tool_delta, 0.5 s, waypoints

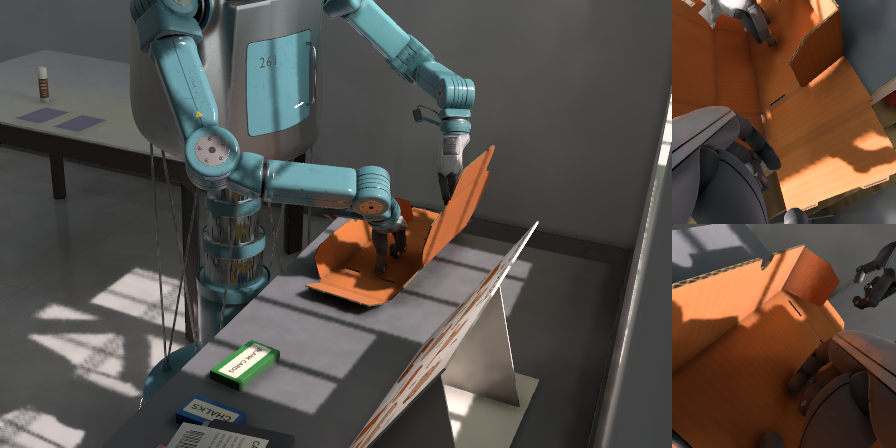R 143 764 1452, 10 99 -4, 45 -1 90, 26, tips 17 19 107, 16 76 107, 6 43 74. L 282 714 1692, 16 97 19, 15 -21 97, 26, tips 17 -19 106, 16 -75 108, 7 -44 74. Base. Camera 763, 2 42 91, 100 -5 0

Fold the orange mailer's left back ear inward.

R504497513503501500505t500500500i499510506m500500500 L413471514500500500500t500500500i500500499m500500500 B500500500
